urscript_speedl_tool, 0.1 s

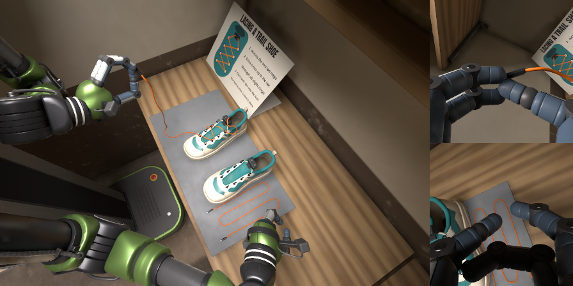R 170 561 17, 54 78 31, 20 24 -95, 0, tips 0 -8 145, 12 18 147, -12 -21 98. L -187 347 355, 58 -11 80, 32 94 -11, 0, tips 0 6 128, 12 -5 131, -12 -3 130. Base. Camera 800, 0 91 41, 100 0 0

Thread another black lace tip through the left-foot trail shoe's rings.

speedl(in_tool([0.000, 0.000, 0.000, 0.00, 0.00, 0.00]), a=5) # right
rq_move(255) # right
set_thumb([0.000, 0.000, 0.000]) # right
set_index([0.000, 0.000, 0.000]) # right
set_middle([0.000, 0.000, 0.000]) # right
speedl(in_tool([0.154, -0.038, -0.083, 0.20, 0.46, 0.41]), a=5) # left
rq_move(255) # left
set_thumb([0.000, 0.000, 0.000]) # left
set_index([0.000, 0.000, 0.000]) # left
set_middle([0.000, 0.000, 0.000]) # left
set_base([0.000, 0.000, 0.00])
